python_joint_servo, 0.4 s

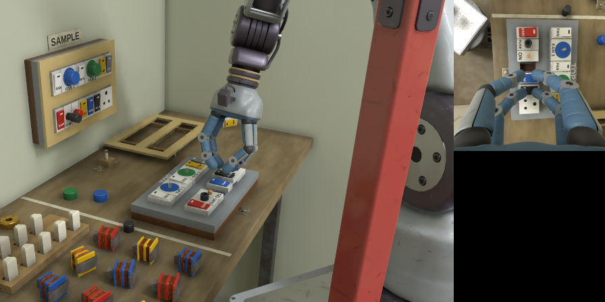R joints 3 31 119 25 42 -64, 727 50 858, -16 29 -94, 76 65 7, 9, tips 18 -14 146, 18 12 145, -18 11 145, -18 -12 145. Torso joints 381. Base. Camera -35 469 1265, 80 -45 -40, -47 -88 5
arm.servo_j([0.047, 0.543, 2.082, 0.428, 0.741, -1.116])
arm.gripper.move(0.009)
arm.move_thumb(0.018, -0.014, 0.146)
arm.move_index(0.018, 0.012, 0.145)
arm.move_middle(-0.018, 0.011, 0.145)
arm.move_ring(-0.018, -0.012, 0.145)
torso.move(0.381)
base.move(0.000, 0.000, 0.000)

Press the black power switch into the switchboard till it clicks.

arm.servo_j([0.046, 0.566, 2.085, 0.440, 0.718, -1.131])
arm.gripper.move(0.018)
arm.move_thumb(0.018, -0.017, 0.147)
arm.move_index(0.018, 0.017, 0.147)
arm.move_middle(-0.018, 0.017, 0.147)
arm.move_ring(-0.018, -0.017, 0.147)
